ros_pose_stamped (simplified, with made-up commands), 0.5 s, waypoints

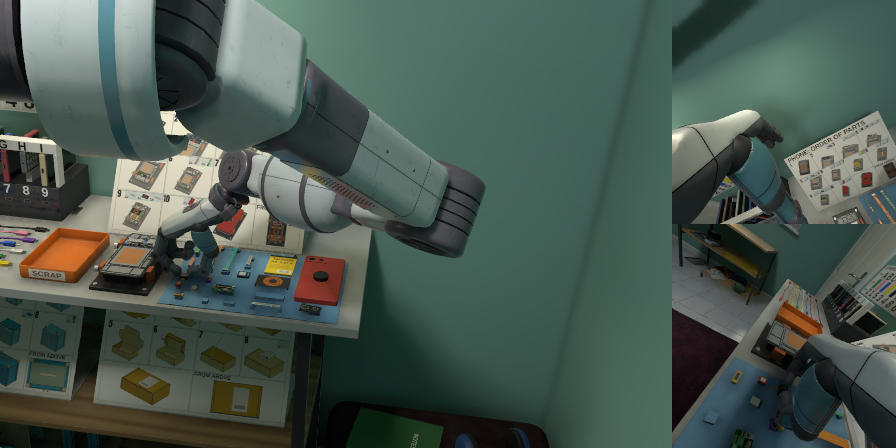R 597 -109 3, 1 0 -100, 19 98 0, 1, tips 24 43 134, 27 74 135, 9 55 86. L 726 -4 509, 0 0 -100, -100 0 0, 119, tips 22 14 152, 30 -130 154, 6 -130 154. Camera -634 -375 707, 91 -1 -42, 2 -100 7
right_pose: {position: {x: 0.5975, y: -0.1085, z: 0.0034}, orientation: {x: 0.098, y: 0.995, z: 0.000, w: 0.003}}
right_gripper: {position: 0.0006}
right_thumb: {thumb_x: 0.0240, thumb_y: 0.0432, thumb_z: 0.1337}
right_index: {index_x: 0.0268, index_y: 0.0739, index_z: 0.1354}
right_middle: {middle_x: 0.0087, middle_y: 0.0545, middle_z: 0.0862}
left_pose: {position: {x: 0.7259, y: -0.0041, z: 0.5089}, orientation: {x: 0.707, y: -0.708, z: 0.000, w: 0.003}}
left_gripper: {position: 0.1190}
left_thumb: {thumb_x: 0.0215, thumb_y: 0.0135, thumb_z: 0.1519}
left_index: {index_x: 0.0299, index_y: -0.1297, index_z: 0.1536}
left_middle: {middle_x: 0.0058, middle_y: -0.1302, middle_z: 0.1545}

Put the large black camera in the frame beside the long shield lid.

right_pose: {position: {x: 0.5997, y: -0.1064, z: 0.0289}, orientation: {x: 0.098, y: 0.995, z: 0.000, w: 0.003}}
right_gripper: {position: 0.0000}
right_thumb: {thumb_x: 0.0242, thumb_y: 0.0480, thumb_z: 0.1318}
right_index: {index_x: 0.0275, index_y: 0.0700, index_z: 0.1335}
right_middle: {middle_x: 0.0087, middle_y: 0.0545, middle_z: 0.0813}
left_pose: {position: {x: 0.7260, y: -0.0041, z: 0.5087}, orientation: {x: 0.706, y: -0.708, z: 0.000, w: 0.003}}
